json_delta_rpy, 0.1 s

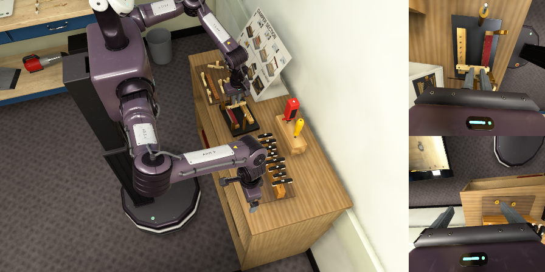R 362 -497 212, 0 0 -100, 0 100 0, 110. L 495 3 114, 0 0 -100, -100 -6 0, 13. Base. Camera 149 -869 1229, 11 54 -83, 96 -26 -4

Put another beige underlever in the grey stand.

{"left": {"position": {"x": -0.2, "y": 1.2, "z": -1.6}, "grip": 0.00}}
